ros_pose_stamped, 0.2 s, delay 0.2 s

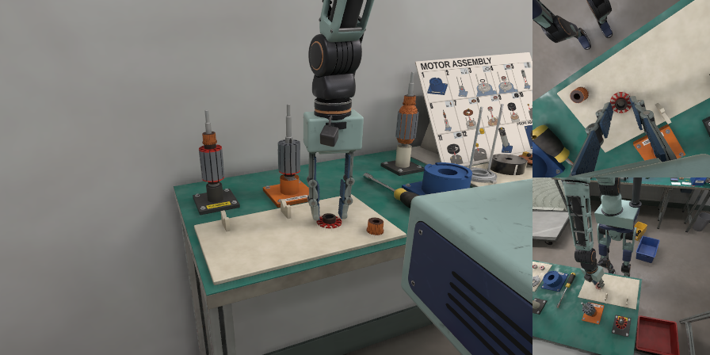R 486 55 34, 0 0 -100, 19 98 0, 40. Base. Camera -102 312 362, 90 -21 -38, -24 -97 -4
pose: {position: {x: 0.4864, y: 0.0554, z: 0.0337}, orientation: {x: 0.097, y: 0.995, z: 0.000, w: 0.002}}
gripper: {position: 0.0400}
base: {forward: 0.0000, left: 0.0000, turn_left: 0.000}

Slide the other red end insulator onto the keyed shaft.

pose: {position: {x: 0.4864, y: 0.0554, z: 0.0258}, orientation: {x: 0.097, y: 0.995, z: 0.000, w: 0.004}}
base: {forward: 0.0000, left: -0.0003, turn_left: 0.000}
